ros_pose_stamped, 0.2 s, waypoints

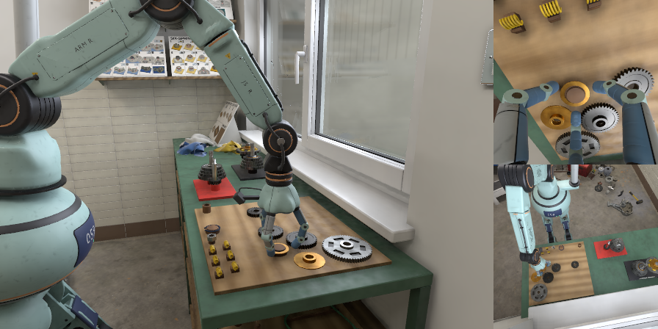R 496 -123 33, 0 0 -100, 71 71 0, 60, tips 0 -38 147, 33 19 146, -33 19 147. Base. Camera 257 -753 403, 25 93 -26, 97 -26 -2
pose: {position: {x: 0.4964, y: -0.1228, z: 0.0335}, orientation: {x: -0.383, y: -0.924, z: -0.003, w: 0.000}}
gripper: {position: 0.0598}
thumb: {thumb_x: 0.0000, thumb_y: -0.0380, thumb_z: 0.1466}
index: {index_x: 0.0327, index_y: 0.0188, index_z: 0.1463}
middle: {middle_x: -0.0328, middle_y: 0.0191, middle_z: 0.1465}
base: {forward: 0.0000, left: 0.0000, turn_left: 0.000}

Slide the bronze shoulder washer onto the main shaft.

pose: {position: {x: 0.4964, y: -0.1228, z: 0.0285}, orientation: {x: -0.383, y: -0.924, z: -0.003, w: -0.001}}
thumb: {thumb_x: 0.0000, thumb_y: -0.0375, thumb_z: 0.1460}
index: {index_x: 0.0328, index_y: 0.0193, index_z: 0.1459}
middle: {middle_x: -0.0328, middle_y: 0.0193, middle_z: 0.1464}
base: {forward: 0.0000, left: 0.0002, turn_left: 0.000}
